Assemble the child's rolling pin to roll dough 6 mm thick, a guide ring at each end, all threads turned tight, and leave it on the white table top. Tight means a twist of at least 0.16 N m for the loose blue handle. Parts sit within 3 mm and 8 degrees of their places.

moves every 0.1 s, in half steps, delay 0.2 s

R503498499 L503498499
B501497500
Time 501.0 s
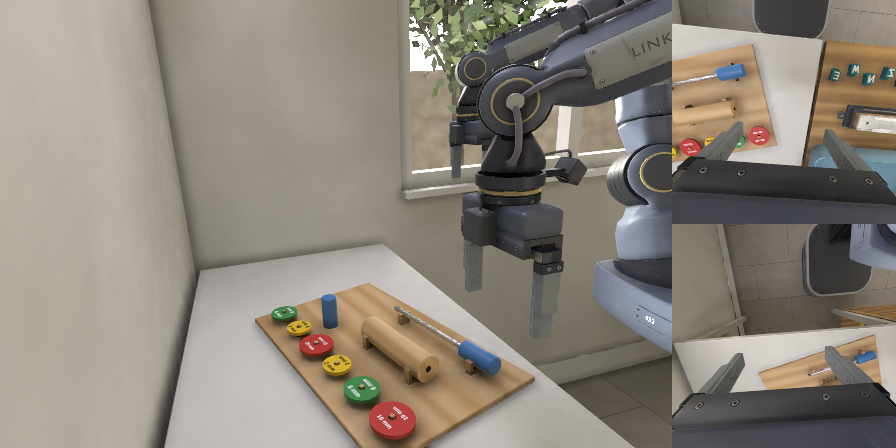C516 R575546475500600500526500403110e648461461 L547563359500600500525500403110e616477333

B504490500
B508480500
B512470500
B515460500
B518452500
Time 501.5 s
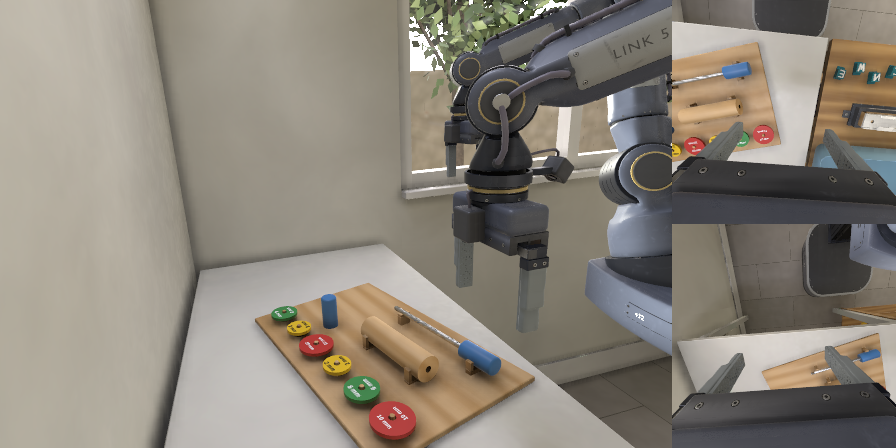C516 R572546479500600500525500403110e645461464 L544563363500600500525500403110e614477336

B521445500
B523440500
B524437500
B525434500
B525435500
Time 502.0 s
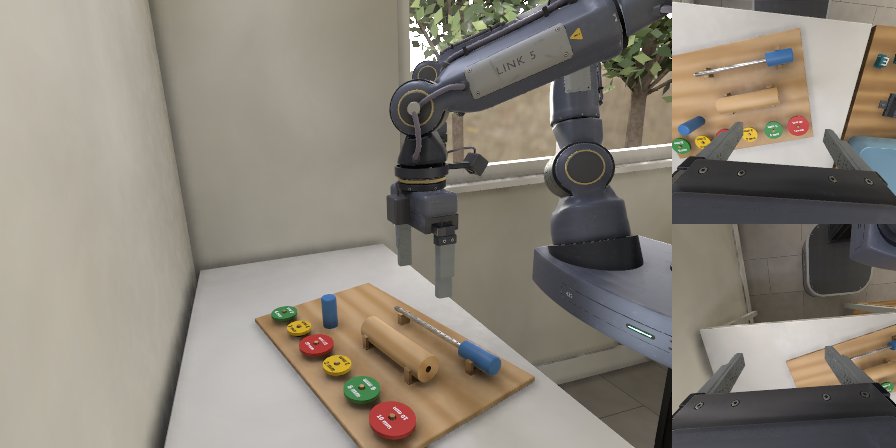C516 R554546503500600500525500403110e629461486 L527563387500600500525500403110e598477358

B524438500
B523440500
B522444500
B519451500
B516459500
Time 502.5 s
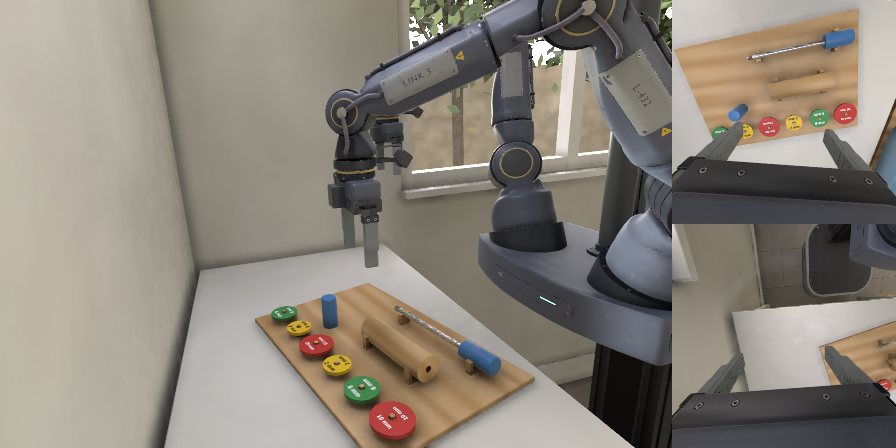C516 R534546532500600500525500403110e608461515 L506563416500600500525500403110e577477387

B512470500
B508479500
B504489500
hold
hold
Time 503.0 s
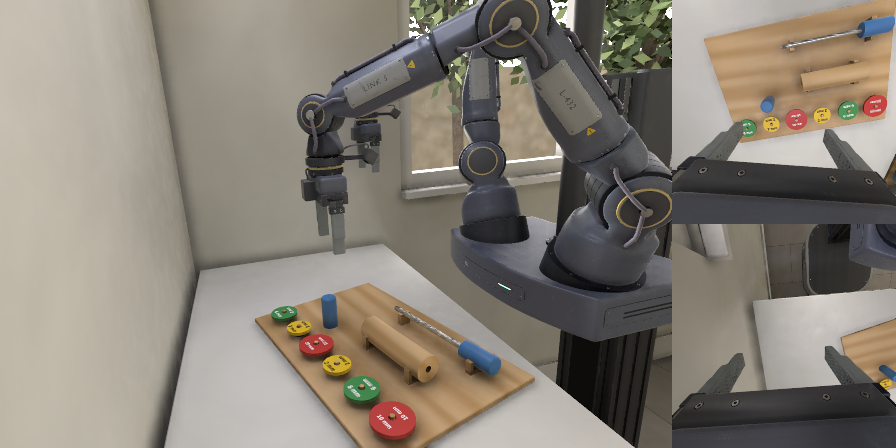C516 R523546547500600500526500403110e596461532 L495563431500600500525500403110e565476404

hold
hold
hold
hold
hold
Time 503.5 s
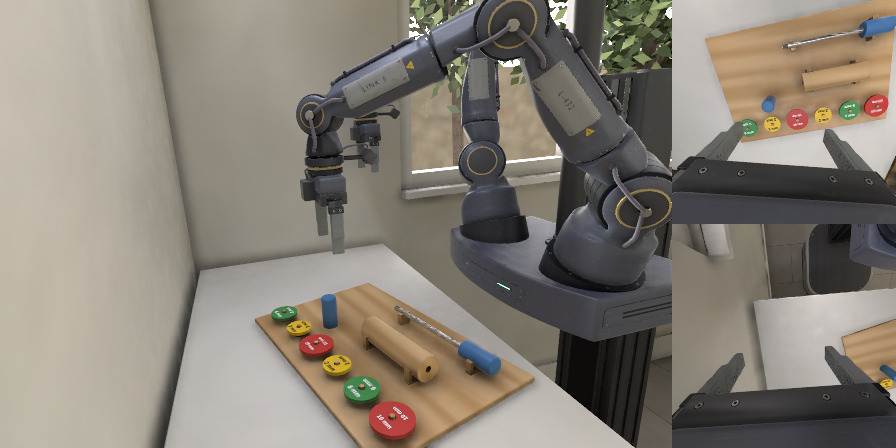C516 R523546547500600500526500403110e595461533 L495563431500600500525500403110e564477405

R503498495 L504498497
R501500485501502498462 L509500496500496500462
R497502462502506496500 L519500490500490500500
R496502439501510494500 L529502484500482500460
R494504416503514490500 L539504477502476501500
R491508401502516488500 L545504474502472501500
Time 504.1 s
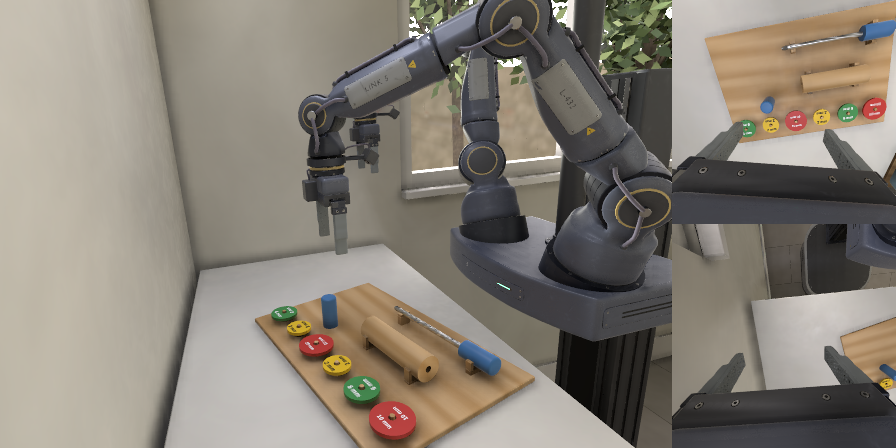C516 R522546544501600500524500403102e595461533 L497563430500600500529500404110e565476405

R489512392502518488500 L547504470500470500460
R490512393502518488500 L548506473500470500500
R490514389500520487500 L549508471500468500500
R490514393500520487500 L549510471500468500500
R489516392500520487500 L549510471500468500500
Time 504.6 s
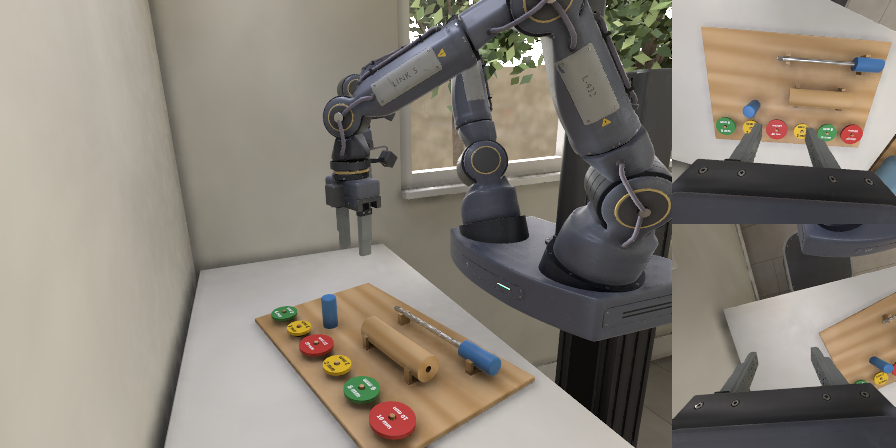C516 R519549518512599502509501400072e583462536 L508565424500600500552500414055e574470401

R489518392498518487500 L548510473500468500500
R491518392498518487500 L545512474500470500500
R490520389498520487500 L548514473501468498500
R489522391498520487500 L548514473501466498500
R489526391496520487500 L548514473500466500500
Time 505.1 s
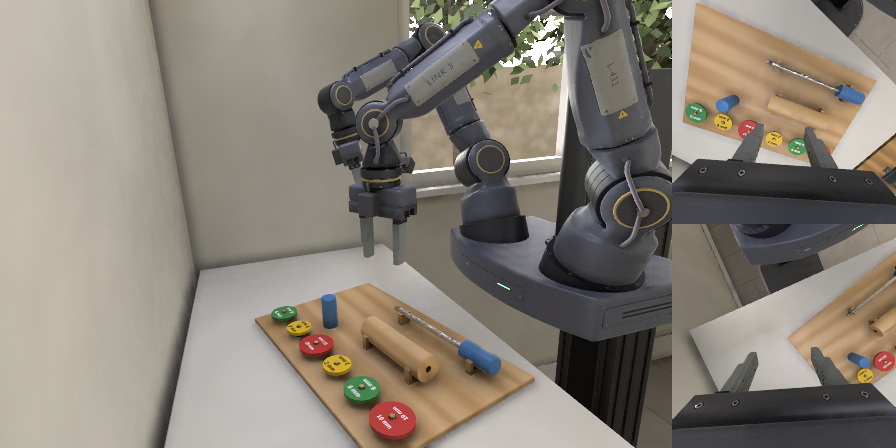C516 R516553490525597498492500400072e561467532 L520568417499600500574501433055e583466398

R489526392496520487500 L548516473498466499500
R490528393496522487500 L545518474498466499500
R489530392496522487500 L545518474500464500500
R489530395494522486500e438548445 L545518474500464500500
R489530395494522486500e442550447 L544520476500464500500
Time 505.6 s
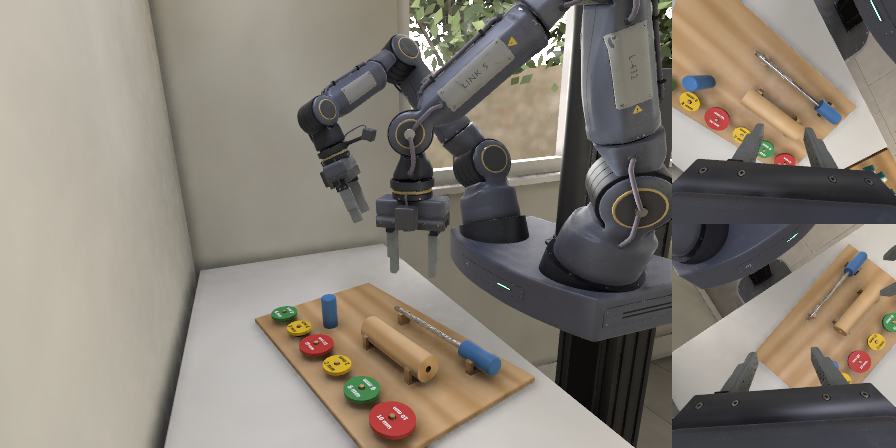C516 R512560462536593491474500404072e542475519 L532572410500600500591500459055e590463396

R488534394491524486500 L543522478500462500500
R488536394491524486500 L541522478500462500500
R489540395491524486500 L539522477500462500500
R488540399491524486500 L535520480500464500500
R488542399490526485500 L534522482500462500500
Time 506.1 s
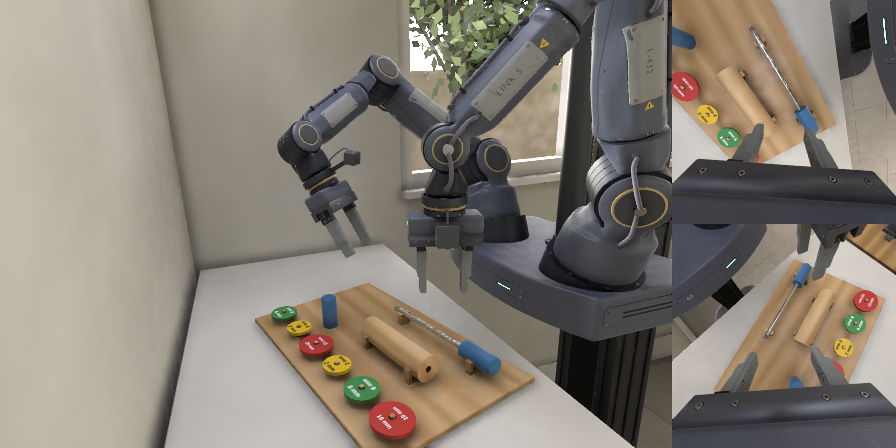C516 R509569433545586478454501411072e527488504 L543578403500600500600500492055e595461395

R488546399487528486500 L532522483500462500500
R486548402485530485500 L529522484498464499500
R487552405483532484500 L527522487498464499500
R487552412483532484500 L523522490500464500500
R489546426484530487500 L521520491500468500500
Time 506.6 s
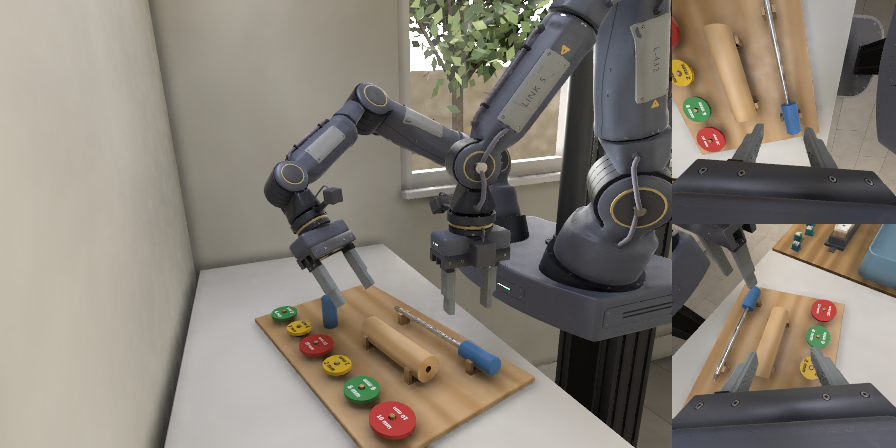C516 R505581406549577459435501424072e519505489 L551584398500600500597500526055e596461395

R488536444485526490500 L515514492500474500500
R493524467489518494500 L511508497500484500500
R496510487494508499500 L505504498500492500500
R499502497
hold
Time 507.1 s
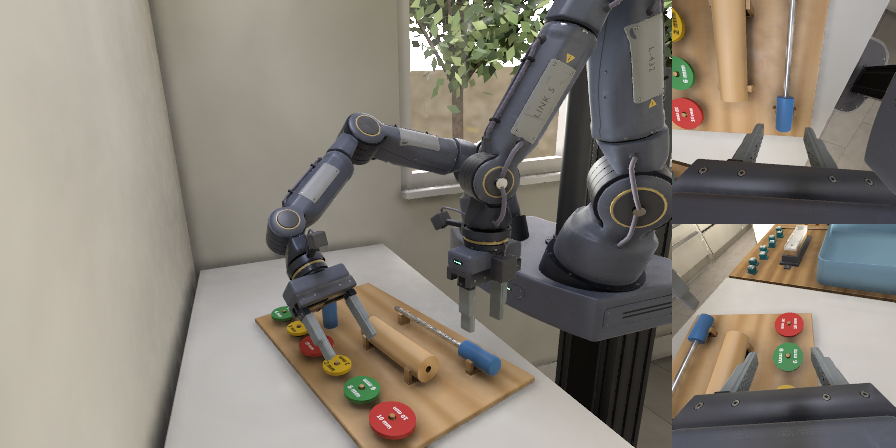C516 R502592389545565439419501441072e515519483 L555589395500600500587500550055e594462396

hold
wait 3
R503496504 L504498502
hold
R504496502 L503496504
hold
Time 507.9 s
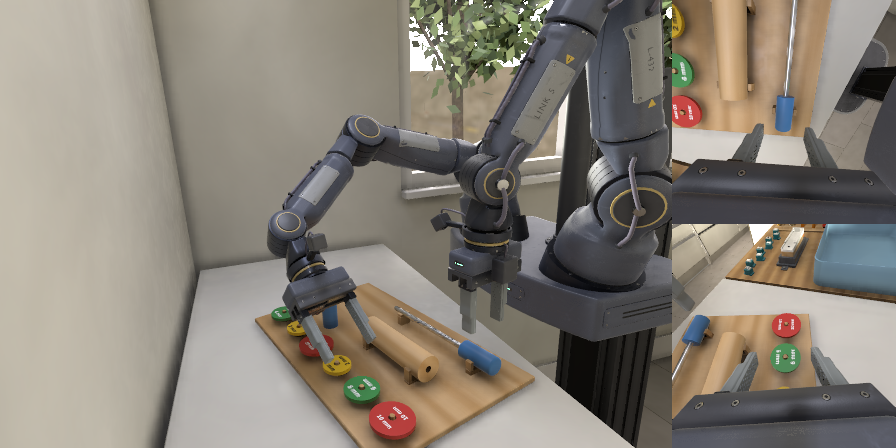C516 R502593388544565438419500442072e515520483 L555589395500600500586500551055e593462396

L502498501
L502500501
R503502499 L502504501
R504506497 L503510499
R510518489 L505524494
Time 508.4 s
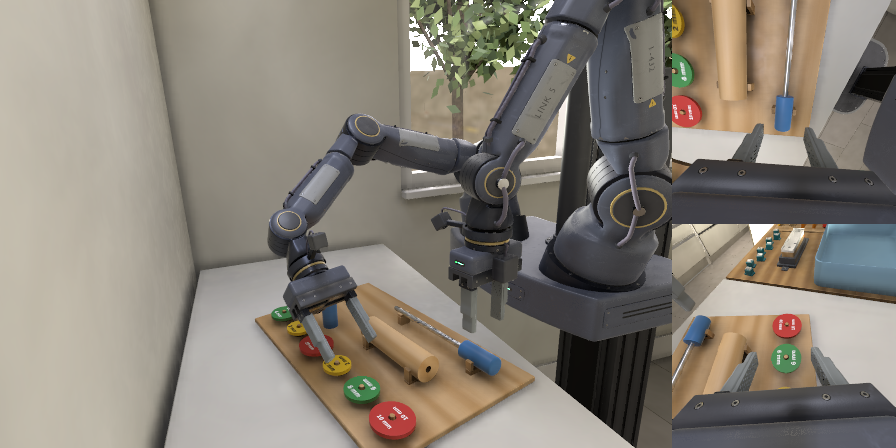C516 R502593388544565438419500442072e515519483 L556589395500600500586500551055e594462396

R514530482 L507540490
R516538479e498534486 L508550489
R517540480 L508554489
R514536487 L506548492
R506530492 L505540496
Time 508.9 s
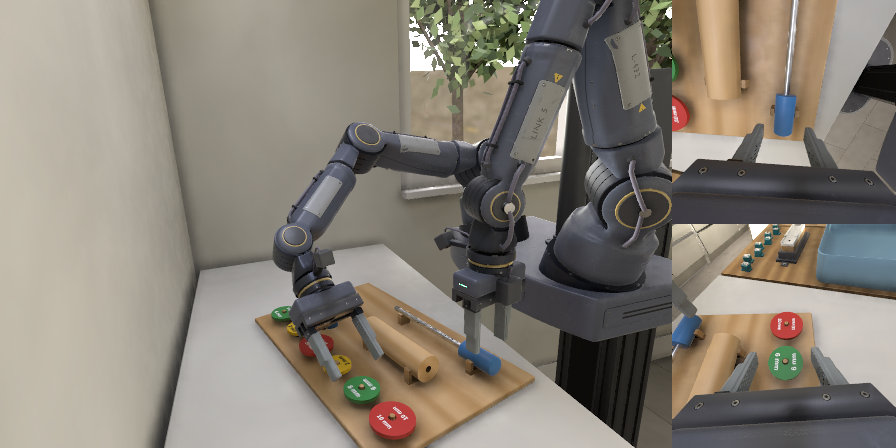C516 R505600384544565438419500442072e515524481 L557598393500600500586500551055e585465396

R503528499 L503534499
R502524501 L502528501
R502516501 L502518501
R502506501 L502508501
L502502501
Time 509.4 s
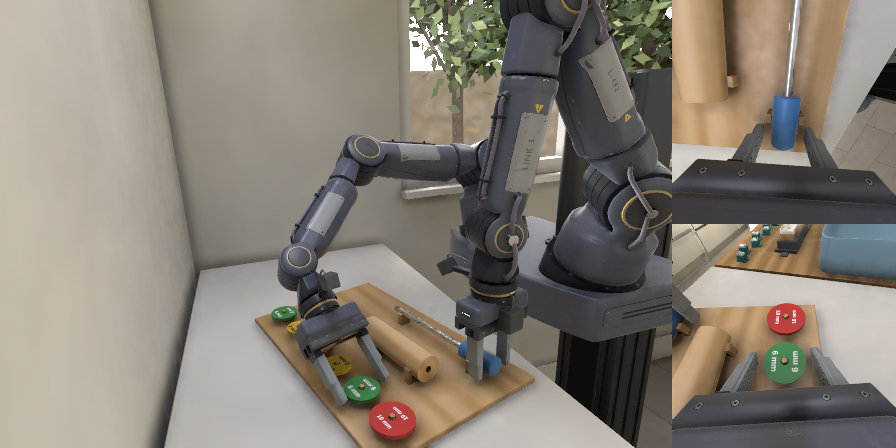C516 R506608383545565438419500442072e514530478 L557608392500600500586500551055e573472394

R501500503
hold
R502500501500502500460 L501498503500500500460
R504498502500502500460 L501498503500500500460
R501498503500500500460 L502498501499500502460
hold
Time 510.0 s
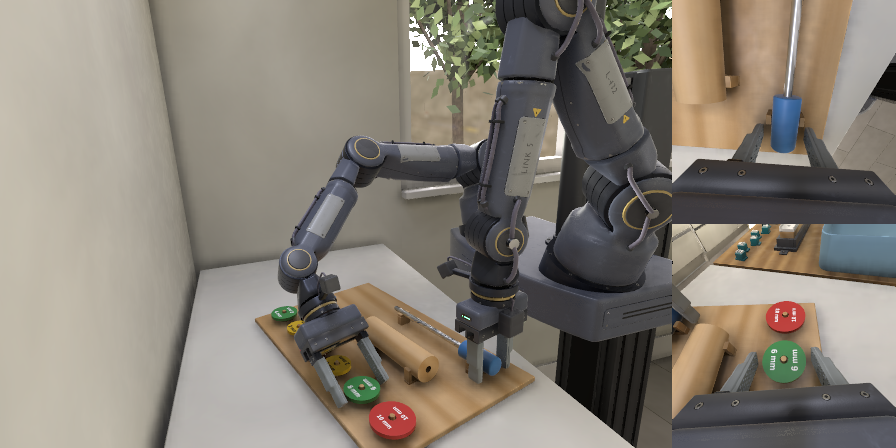C516 R506608383544565438418500442072e514531478 L557609392500600500586500551055e571473394

R502498501500500500460 L502500501500500500460
R502498501500500500490 L502500501500500500468
R502498501500500500490
R502498501500500500490
hold
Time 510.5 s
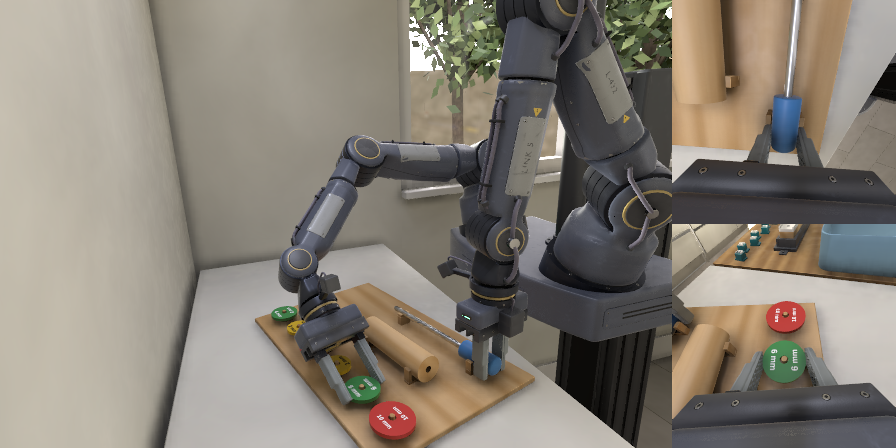C516 R506608383544565438418500442056e514531478 L557609392500600500586500551031e571473394

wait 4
L502498501
R502494501 L502492501
R502486501 L501478503
R502476501 L501466503
R502468501 L501456503502500501500
R504462502 L500452504505500503500
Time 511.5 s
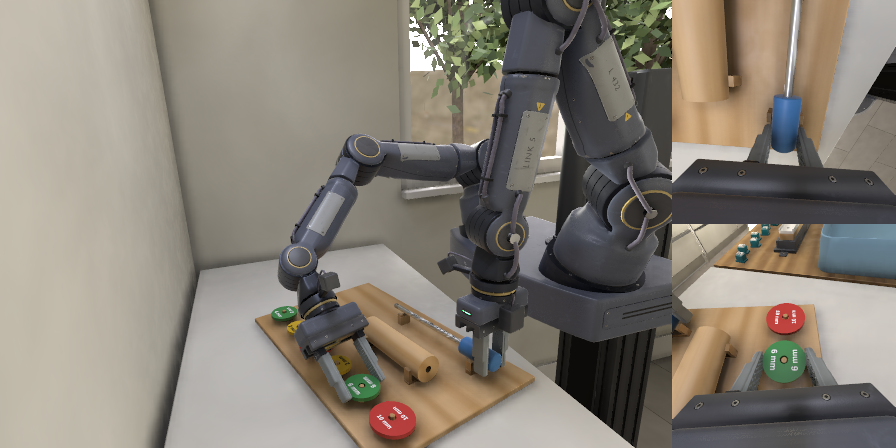C516 R506607383544565438418501442056e514530478 L557606392500600500586500551031e573472395

R505452503 L495462509514498507500
R504440505497498501500 L493476514521496511500
R505428507 L491488518527494517500
R507420508 L492492520530494520500
R510416512 L490494519530496520500
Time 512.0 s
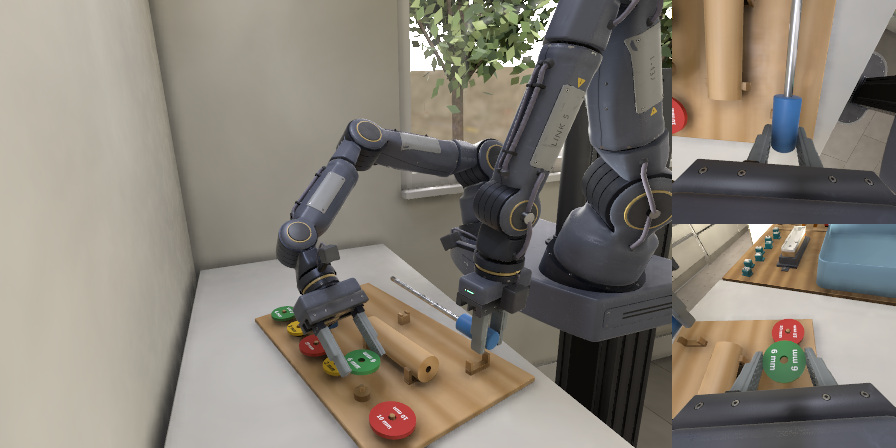C516 R507595383544564437419500442056e515522480 L556598394494599511585500552031e587466388

R510414515500498500500 L490494519530496520500
R514414516 L487492520532494521500
R516414517 L490492519532494521500e544542417
R517412520500498500500 L490492519532494521500e544550417
R517416523 L490492519531496523500e549560415
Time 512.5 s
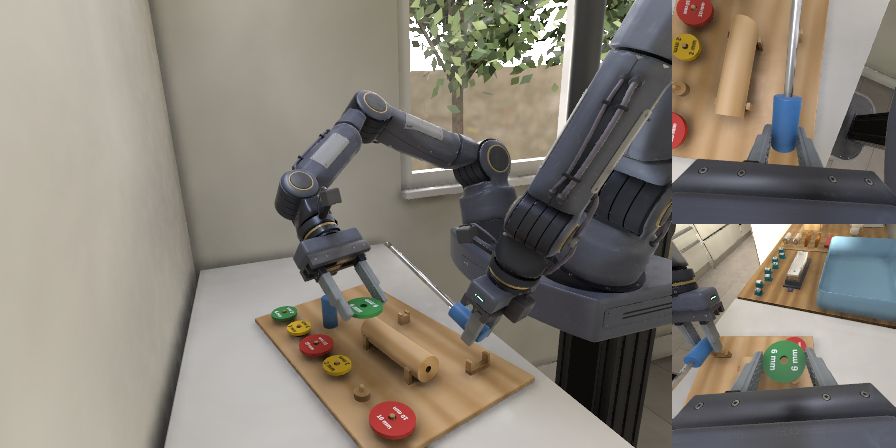C516 R509573386545564438419499441056e519507485 L553597399475590537583500556031e598472366

R520416526500498500500 L490492519531494523500
R521420529501498498500 L491490518531494523500
R524420533 L491488518530494525500
R525422534500498500500e523462534 L489488517528494524500
R529420535 L489490517528494524500
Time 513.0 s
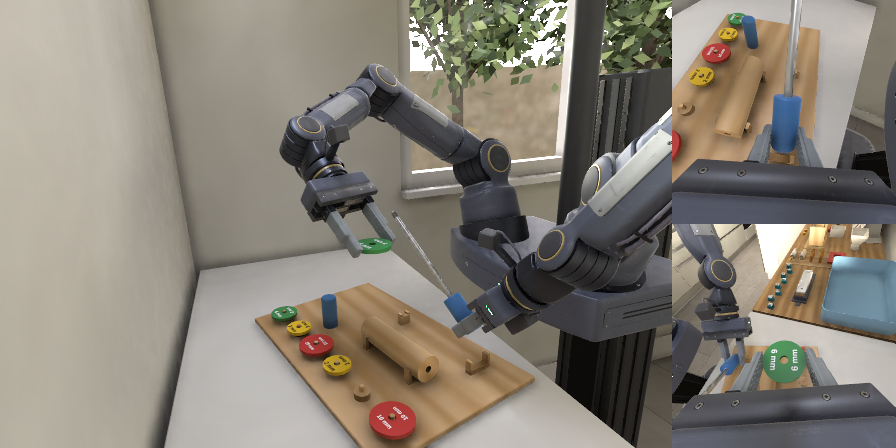C516 R514551392546565439420500440056e525493493 L550595404457570557580500560031e611488345

R530424538498496499500 L489490517530496525500
R532428542 L492488516530496525500
R535430545 L492488516528494524500
R538436552500498500500 L492488516528494524500
R541444555 L492486516528494524500
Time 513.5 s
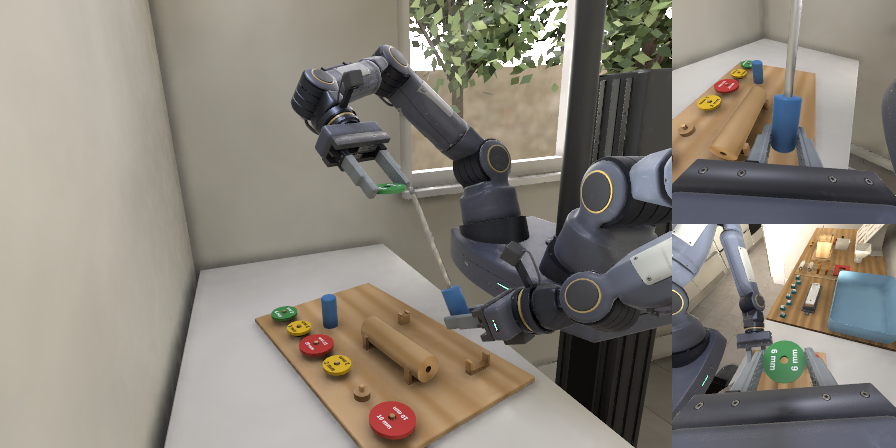C516 R521532401547564439421500439056e533482503 L547592407442542570577500564031e627514331

R544456559500496500500 L493488514526494523500
R547466561 L493488514526496523500
R545480557 L494490512523496521500
R538490549500498500500 L495490509518496516500
R524498531 L499494506512498511500
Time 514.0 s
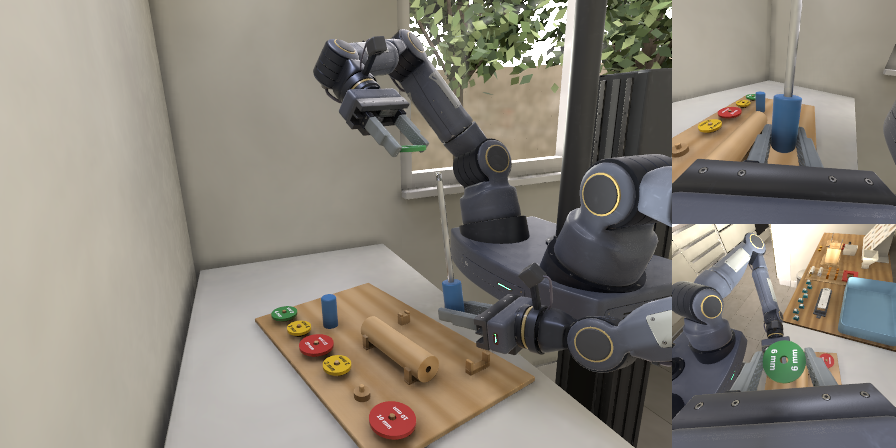C516 R532520416548564440422500437056e545473516 L545589411433510574574500567031e637540328

R512500515 L500496504
L501498503501500503500
L501498503
hold
R501498503
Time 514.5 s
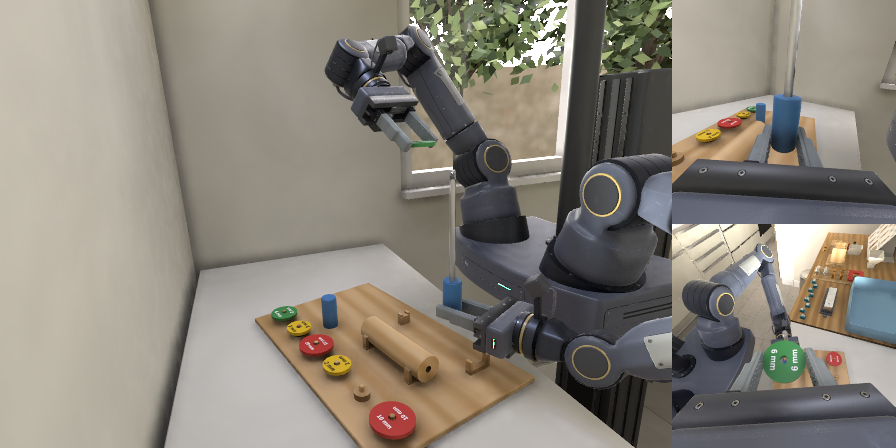C516 R537519421548564440422500437056e551470521 L544588411432500573573500568031e639550329

hold
R504500500
R506502497
R515506485
R524510476
R530514468
R532514465
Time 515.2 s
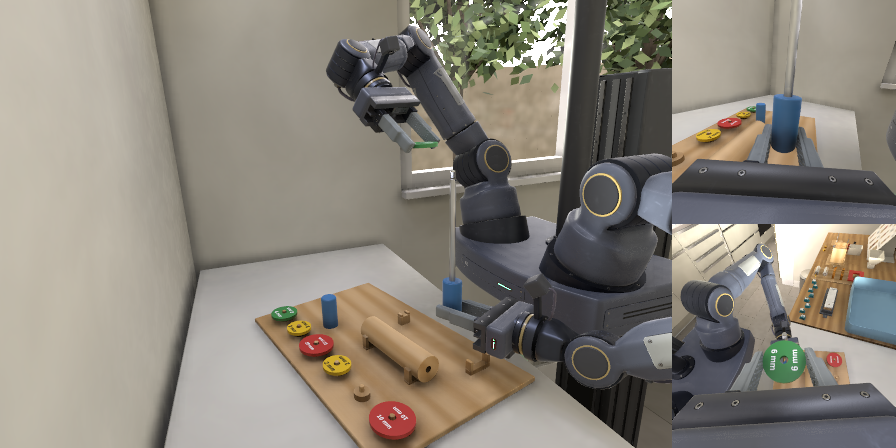C516 R538520419548564440422500437056e550470520 L544588412432500573573500568031e639550329

R530514464500500500500
R529516466
R525516475
R518518482500500500500
R511516492
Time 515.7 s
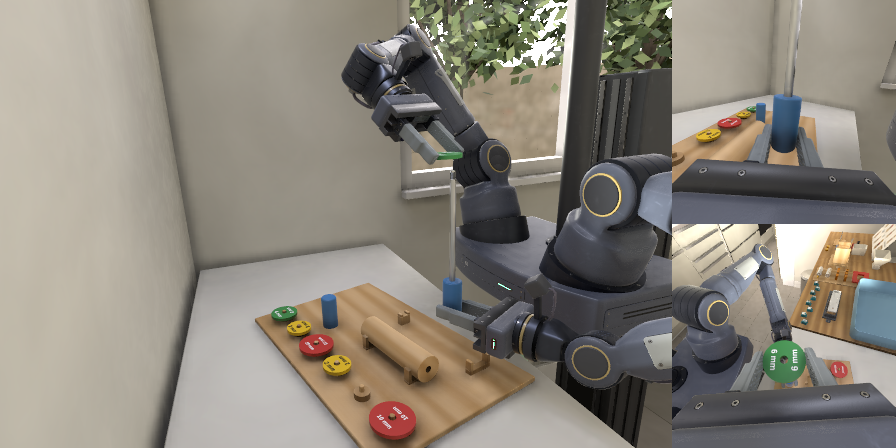C516 R545524410549564441423500437056e548470515 L544588411432500573573500568031e639550329

R504516497
R502514501
R501514503
hold
R501504503
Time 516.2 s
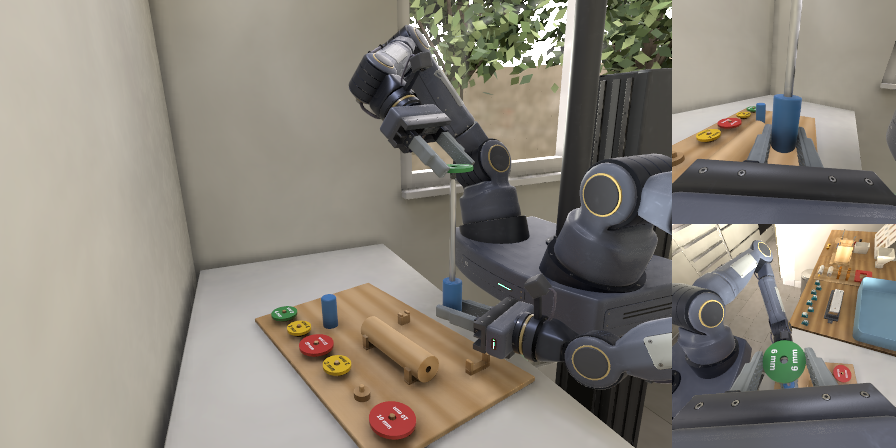C516 R548529407549564441423500437056e546471512 L544589411432500573573500568031e639550329

hold
hold
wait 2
R500502504
R500504504e489506503
R501506503e490506502
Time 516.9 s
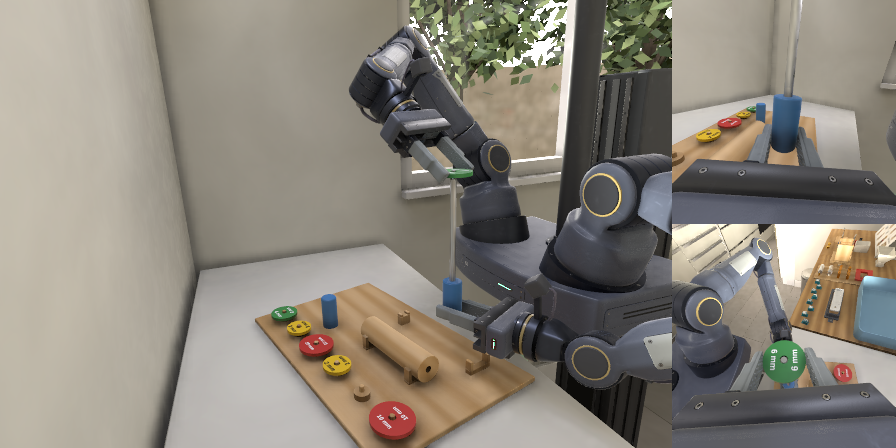C516 R548530407549564441423500437056e546471512 L544588411432500573573500568031e639550329

R503508504
R503508504
R501506503
R501506503
hold
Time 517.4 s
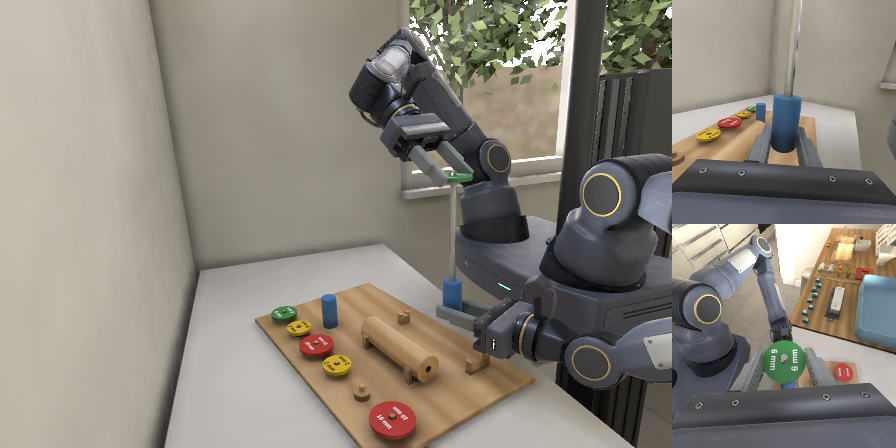C516 R548532407549564441423500437056e545472513 L544588411432500573573500568031e639550329

hold
hold
R503504504
R503514504
R501534503
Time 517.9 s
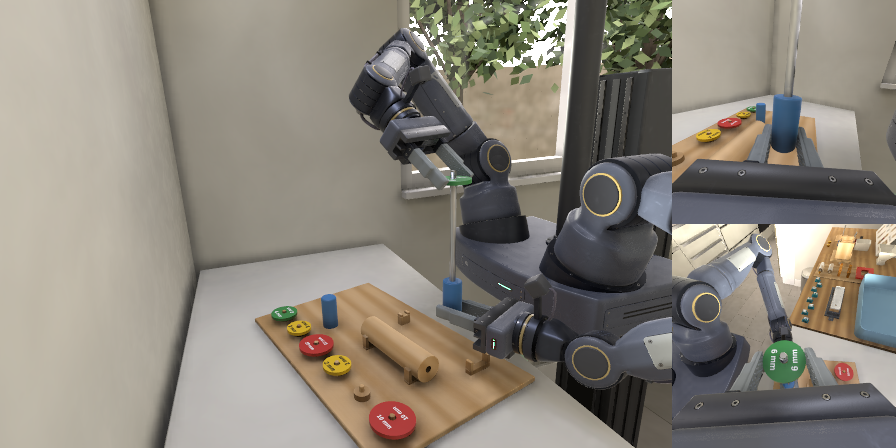C516 R547533407549564441423500437056e544472512 L544588411432500573573500568031e639550329

R502552501
R502566501
R501574503
R503576504500500500500
R503578504
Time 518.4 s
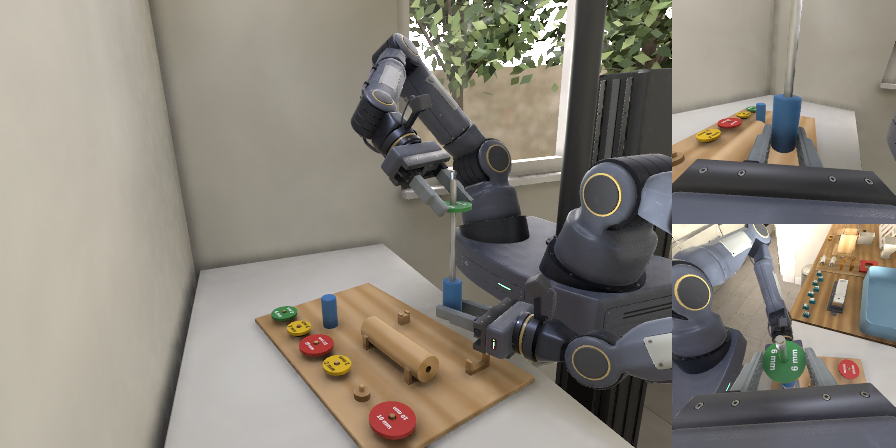C516 R548546407549564441423500436056e540475511 L544588411432500573573500568031e639550329

R501574503
R503574504
R501566503
R501558503
R501544503
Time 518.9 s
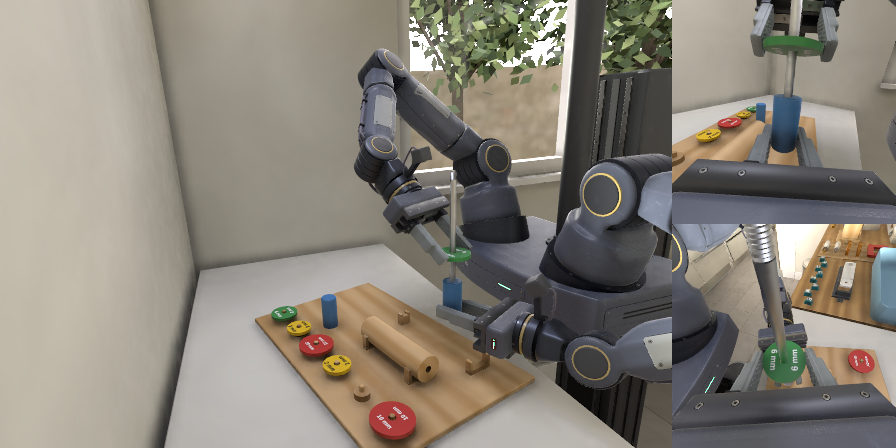C516 R548566407549564441423500436056e531484506 L544588411432500573573500568031e639550329

R503528504
R501514503
R501506503500500500519
hold
hold
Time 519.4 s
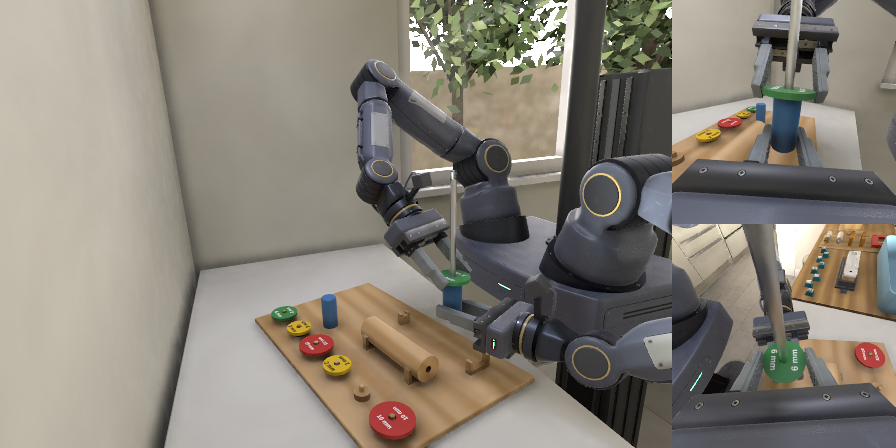C516 R548575407549564441423500437056e526490504 L544588411432500573573500568031e639550329

hold
hold
hold
hold
hold
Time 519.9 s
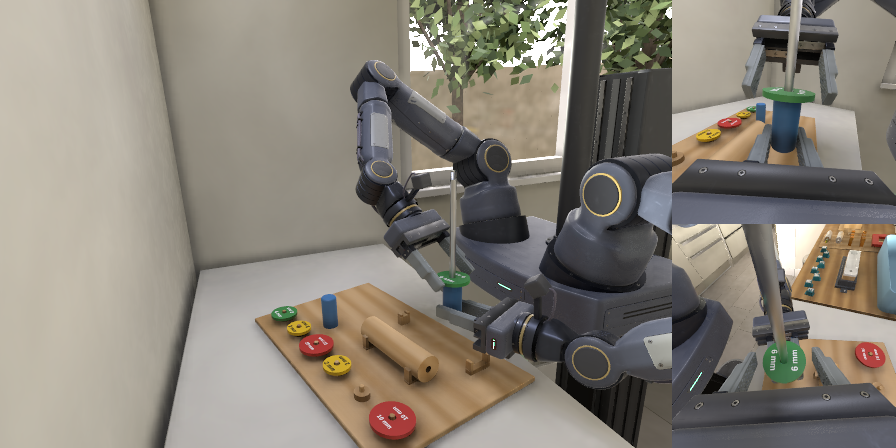C516 R548575407549564441423501436075e526490504 L544588411432500573573500568031e639550329

R500498504
R495498509
R487494520e498504521
R477490531e499500531
R467484541499500502500
R463482541503500504495
R461484531511502508500
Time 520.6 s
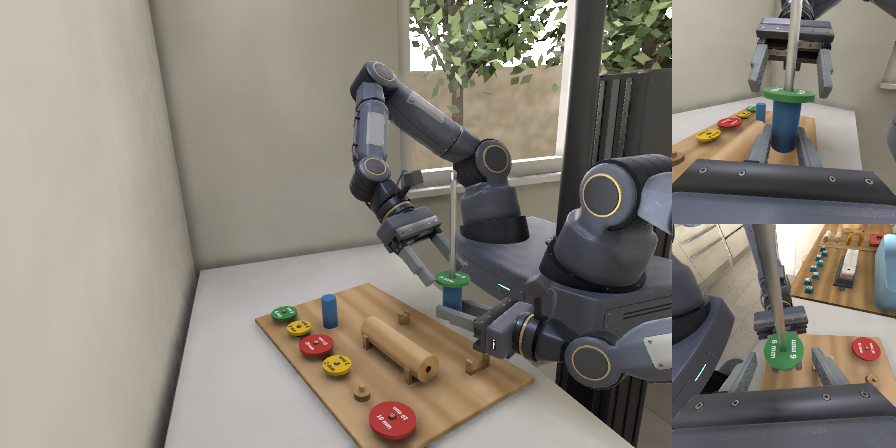C516 R544574412549564441423500437075e526490508 L544588411432500573573500568031e639550329

R465486515518504514491
R469488504522506518500
R470492498527506521500
R470500493529506522500
R468508492529506522500
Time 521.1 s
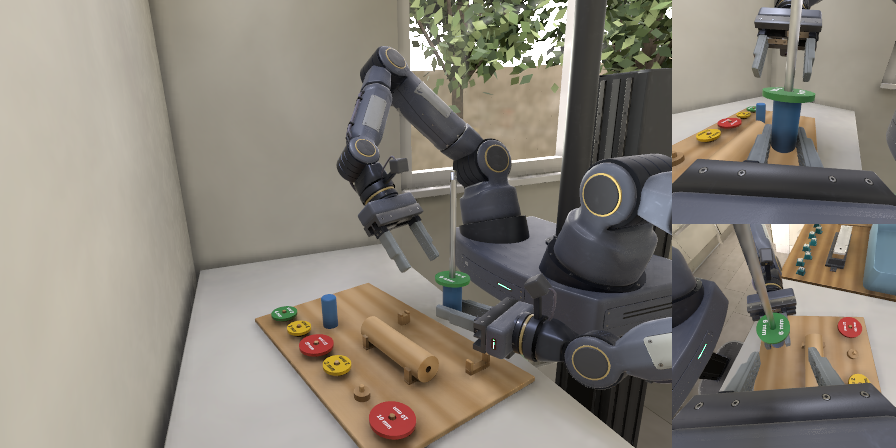C516 R534570417540576449421500439066e533482508 L544588411432500573573500568031e639550329

R469516495529506522500
R471520496529506522500
R471528496529508522500
R471536496531508523500
R472544497532506521500
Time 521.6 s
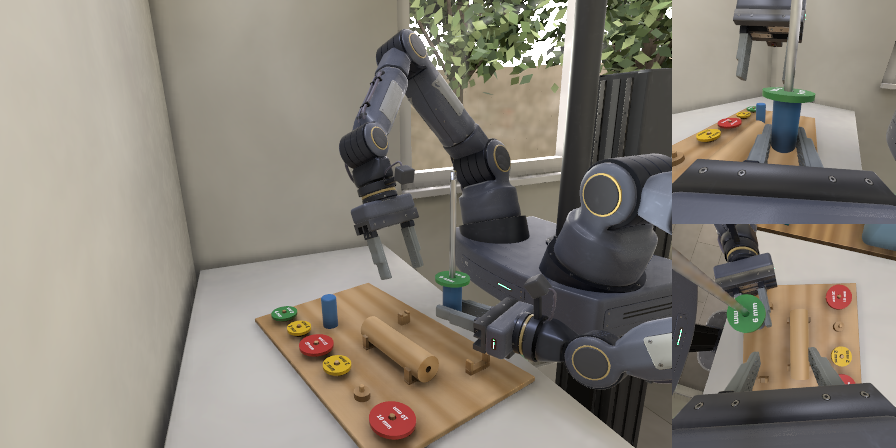C516 R526574414521593470417501444066e541476493 L544588411432500573573500568031e639550329

R476548499528506519500
R481546501525506517500
R486540502521504516500
R490526502513502509500
R496512503506502505500
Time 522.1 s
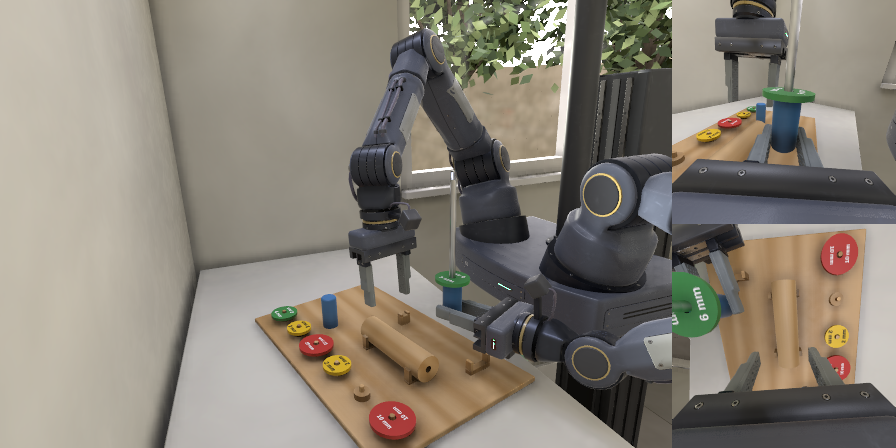C516 R519586414503600495414500449066e546480474 L544588411432500573573500568031e639550329

hold
hold
R501500503
hold
hold
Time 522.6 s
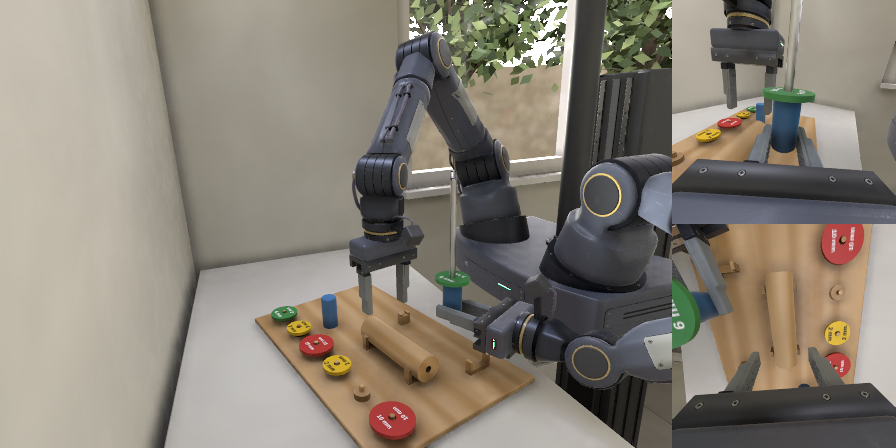C516 R518588414500600500414500450066e548482469 L544588411432500573573500568031e639550329

hold
R502502501
R502508501
R502524501
R501542503
R502552501
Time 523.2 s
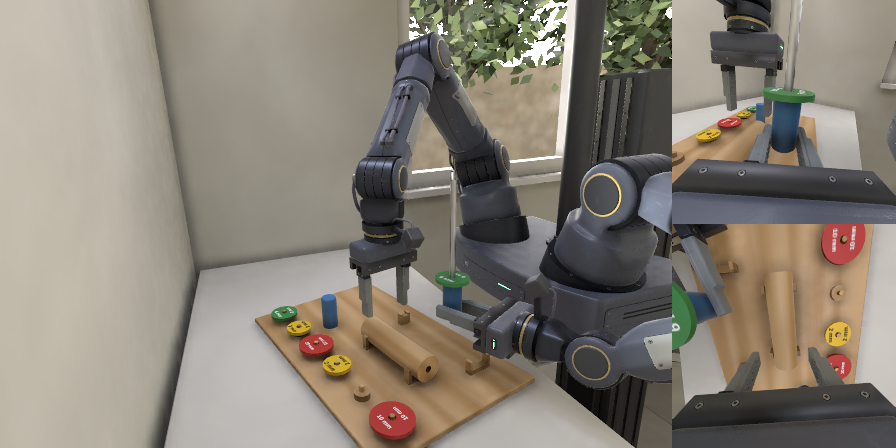C516 R518590413500600500414500450066e547482468 L544588411432500573573500568031e639550329

R500552500e481530481
R500546500
R502540501
R504534502
R501526503
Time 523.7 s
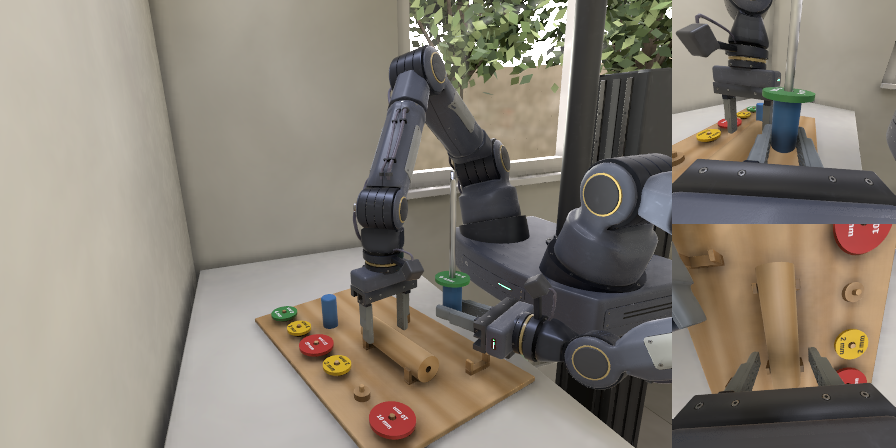C516 R518603413500600500414500450066e544488463 L544588411432500573573500568031e639550329

R501516503500500500500
R501508503
hold
hold
R501498503500500500460
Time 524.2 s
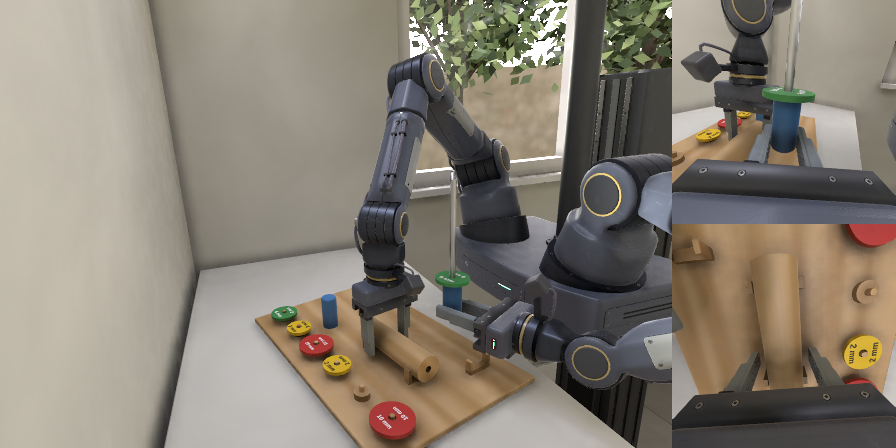C516 R518608413500600500414500450066e542492461 L544588411432500573573500568031e639550329

R501498503500500500460
R502498501500500500460
hold
R502498501500500500460
R501500503500500500490
R501500503500500500490
R501500503500500500490
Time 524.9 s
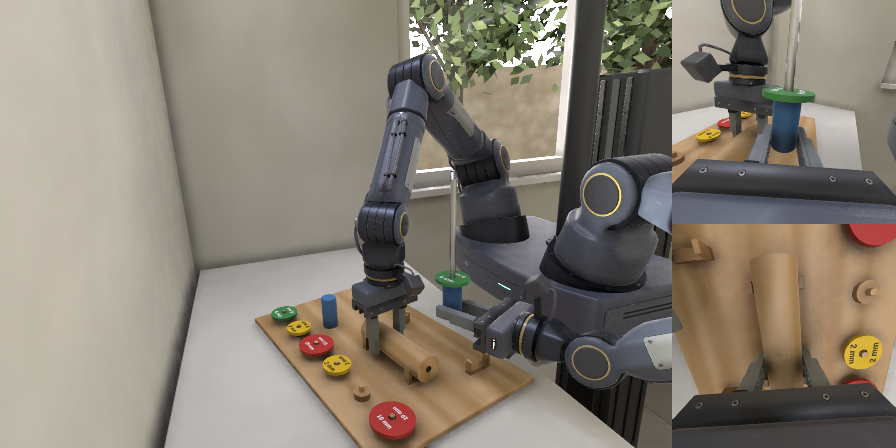C516 R518608413500600500414500450044e542492461 L544588411432500573573500568031e639550329

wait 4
R501496503
R501492503
R502478501
R502460501
R502444501498500499500
R502434501496502498500
R503418499491504495500
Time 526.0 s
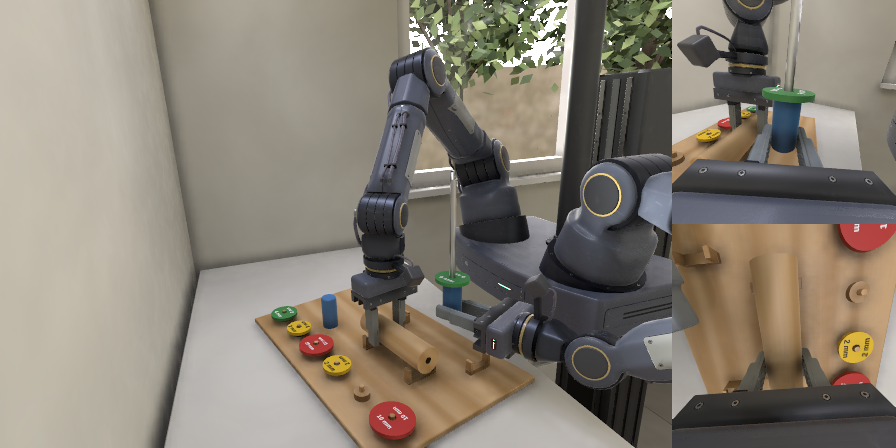C516 R518603413500600500414500450044e544490462 L544588411432500573573500568031e639550329

R504406500488506494500
R505396503484508492500
R505396503482510491500e507460569
R506390501481512490500e508462572
R508392502481512490500
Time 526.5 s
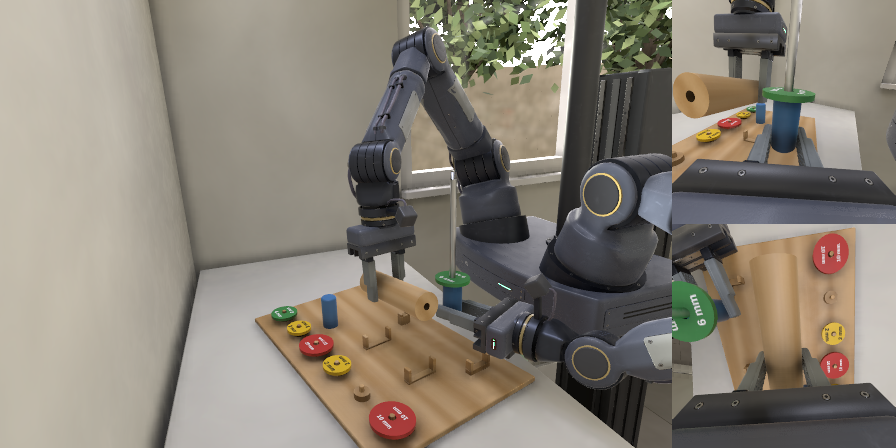C516 R519580413505599490411500454044e547479474 L544588411432500573573500568031e639550329

R509390505478512491500
R511390506478512491500
R510394507478512491500
R511390506475512491500
R511394510473514491500
